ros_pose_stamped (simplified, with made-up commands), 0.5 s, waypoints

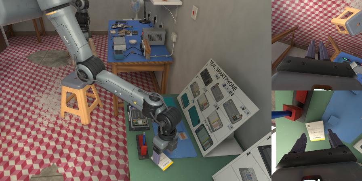R 89 -730 37, 1 0 -100, 96 -26 1, 71. L 455 70 167, -1 0 -100, 62 79 -1, 15. Base. Camera -405 -906 721, 68 44 -58, 56 -83 3
right_pose: {position: {x: 0.0894, y: -0.7296, z: 0.0374}, orientation: {x: 0.795, y: 0.606, z: 0.002, w: 0.002}}
right_gripper: {position: 0.0708}
left_pose: {position: {x: 0.4551, y: 0.0702, z: 0.1666}, orientation: {x: -0.326, y: -0.945, z: 0.002, w: 0.003}}
left_gripper: {position: 0.0147}
base: {forward: 0.0000, left: 0.0000, turn_left: 0.000}

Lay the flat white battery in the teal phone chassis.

right_pose: {position: {x: 0.0878, y: -0.7297, z: 0.0151}, orientation: {x: 0.798, y: 0.603, z: -0.002, w: 0.001}}
